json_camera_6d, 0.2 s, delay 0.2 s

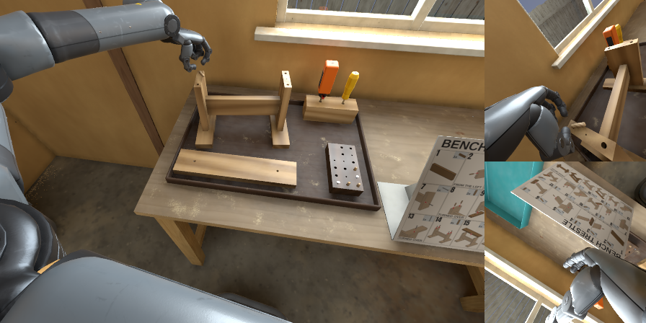R 588 -155 385, 26 -78 57, 0 59 81, 91, tips 17 -7 123, 28 100 125, 6 101 124, -17 100 121. L -141 -303 708, 5 55 83, -57 70 -43, 9, tips 17 -29 107, 25 -64 109, 6 -44 75, -13 -40 67. Base. Camera 1466, 0 -60 -80
{"right": {"position": [0.588, -0.155, 0.385], "rotation": [0.966, 0.211, -0.150, -0.003, 0.589, 0.808], "gripper": 0.091, "thumb": [0.017, -0.007, 0.123], "index": [0.028, 0.100, 0.125], "middle": [0.006, 0.101, 0.124], "ring": [-0.017, 0.100, 0.121]}, "left": {"position": [-0.141, -0.303, 0.708], "rotation": [0.819, 0.455, -0.350, -0.572, 0.699, -0.430], "gripper": 0.009, "thumb": [0.017, -0.029, 0.107], "index": [0.025, -0.064, 0.109], "middle": [0.006, -0.044, 0.075], "ring": [-0.013, -0.040, 0.067]}, "base": [0.000, 0.000, 0.000]}

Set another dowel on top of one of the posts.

{"right": {"position": [0.588, -0.155, 0.385], "rotation": [0.966, 0.211, -0.150, -0.003, 0.589, 0.808], "gripper": 0.091, "thumb": [0.017, -0.007, 0.123], "index": [0.029, 0.100, 0.125], "middle": [0.006, 0.101, 0.124], "ring": [-0.018, 0.100, 0.121]}, "left": {"position": [-0.155, -0.296, 0.701], "rotation": [0.819, 0.454, -0.350, -0.571, 0.698, -0.431], "gripper": 0.009, "thumb": [0.017, -0.028, 0.108], "index": [0.025, -0.064, 0.109], "middle": [0.006, -0.044, 0.075], "ring": [-0.013, -0.040, 0.067]}, "base": [0.000, 0.000, 0.000]}
